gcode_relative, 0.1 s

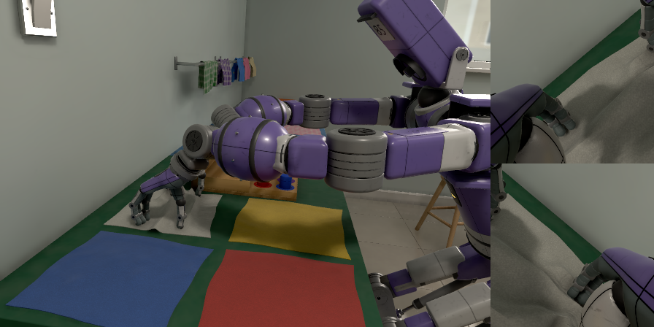R 737 61 15, 0 0 -100, 99 13 0, 52, tips 15 14 124, 21 81 126, 4 82 125, -13 76 121. L 735 241 15, 0 0 -100, -99 13 0, 70, tips 15 -4 124, 21 -89 126, 4 -89 125, -13 -90 122. Base. Camera 460 949 385, 13 -95 -29, -99 -15 6

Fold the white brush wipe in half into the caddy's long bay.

T1 G91 G1 X-0.9 Y-0.2 Z-0.7 A0.0 B0.0 C0.0 S54.1
T1 M100 (thumb) 0.0 -2.4 1.0
T1 M100 (index) 0.0 2.2 0.0
T1 M100 (middle) 0.0 1.1 0.1
T1 M100 (ring) 0.0 2.2 1.0
T2 G91 G1 X-1.0 Y-0.3 Z0.0 A0.0 B0.0 C0.0 S78.1
T2 M100 (thumb) -0.1 6.0 -0.1
T2 M100 (index) 0.0 -5.8 0.0
T2 M100 (middle) 0.0 -5.9 0.0
T2 M100 (ring) 0.0 -5.8 0.0
